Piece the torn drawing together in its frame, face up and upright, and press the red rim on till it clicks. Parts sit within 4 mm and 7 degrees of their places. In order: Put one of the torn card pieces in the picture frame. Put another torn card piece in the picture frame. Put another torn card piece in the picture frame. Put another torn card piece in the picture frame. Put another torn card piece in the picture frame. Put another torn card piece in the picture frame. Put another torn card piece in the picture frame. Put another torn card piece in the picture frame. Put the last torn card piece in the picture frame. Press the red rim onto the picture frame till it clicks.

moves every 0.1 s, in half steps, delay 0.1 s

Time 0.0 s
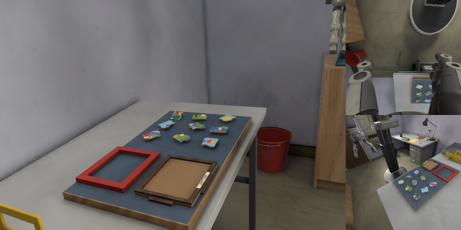C520 R634538484500600500452500412152t500408676i530590678m500590678r470590678e656388431

hold
B504500498
B514500493
B528500485
B541499478
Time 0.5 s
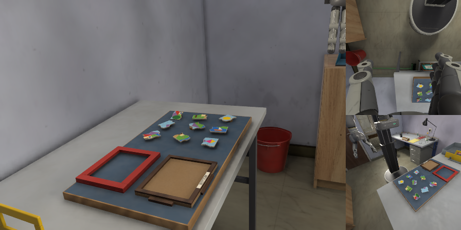C520 R633537487500600500451500413152t500408676i530590678m500590678r470590678e654388432

R497502503 B551499473
B557499472
B560498470
B558498469
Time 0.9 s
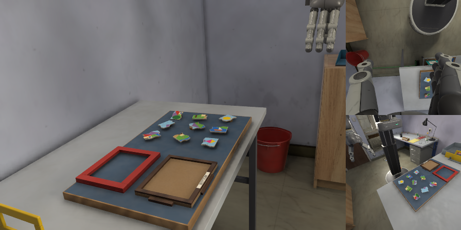C520 R623538502500600500444500417152t500408676i530590678m500590678r470590678e641388444

B554499473
B546499478
B535499481
R501498498 B521499489
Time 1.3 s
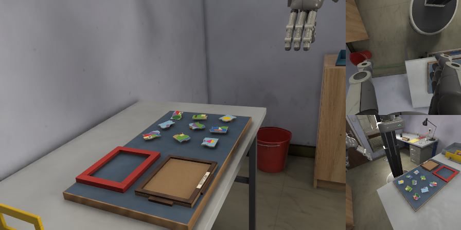C520 R615538517500600500437500422152t500408676i530590678m500590678r470590678e628388459

B508500497
hold
hold
hold
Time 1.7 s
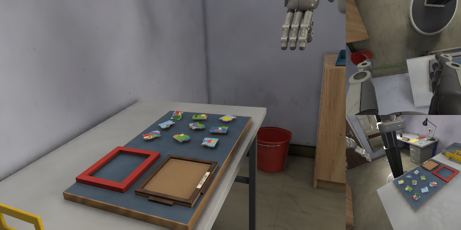C520 R614537519500600500436500423152t500408676i530590678m500590678r470590678e625388463

hold
hold
hold
hold
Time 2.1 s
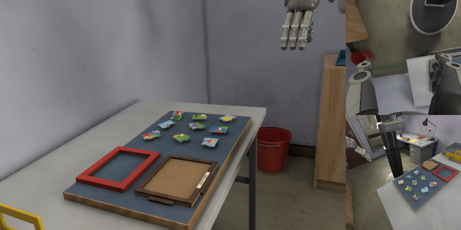C520 R614537519500600500437500423152t500408676i530590678m500590678r470590678e625388462

Ri500507497r500507497
Ri500517491r500517491
Ri500523487r500523487
Ri500522486r500522486
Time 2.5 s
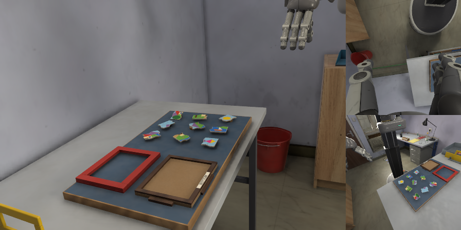C520 R614537519500600500436500423152t500408676i530601673m500590678r470601673e625388462

Ri500516489r500516489
Ri500511492r500511492
Ri500507494r500507494
hold
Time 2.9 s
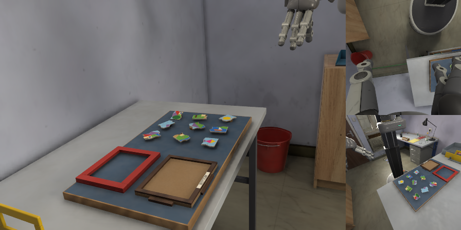C520 R614538519500600500436500423152t500407676i530622659m500590678r470622659e625388462

R498500499t500505500m500495500
R490500499500504500500t500512500m500488500
R478500498500510500500t500511500m500489500
R462500495500518500500t500510499m500490499
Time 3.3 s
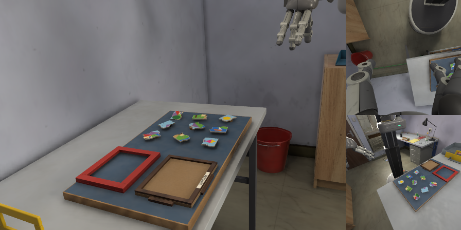C520 R613538519500600500435500424142t500416677i530624657m500581679r470624657e625388463

R444500492500526500500t500508499m500490499
R420502487500534500500t500507500m500489500
R403502484499540502500t500507500m500488500
R391504481499542502500t500507500m500488500
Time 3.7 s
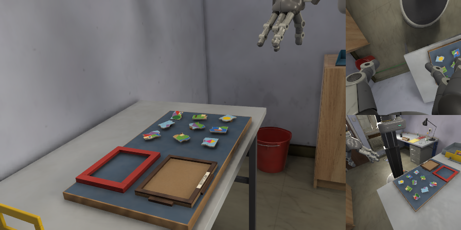C520 R598538517500600500420500441120t500425676i530624657m500568678r470624657e616388463

R386506477499544502500t500507500m500488500
R382508474499546502500t500508499m500488500
R381510474500546500500t500508500m500488500
R384512471500544500500t500509500m500488495
